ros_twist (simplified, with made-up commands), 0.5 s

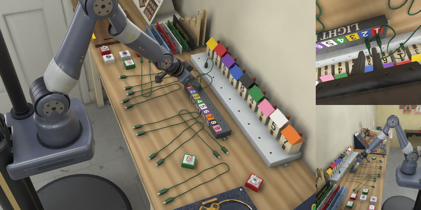R 612 52 934, 67 6 -74, -9 100 0, 19. Base. Camera 117 -913 1848, 24 68 -70, 94 -33 0

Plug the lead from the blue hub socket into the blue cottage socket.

twist: {linear: {x: -0.075, y: 0.051, z: 0.128}, angular: {x: 0.01, y: 0.54, z: -0.01}}
gripper: {position: 0.022}
cmd_vel: {linear: {x: 0.000, y: 0.000}, angular: {z: 0.000}}
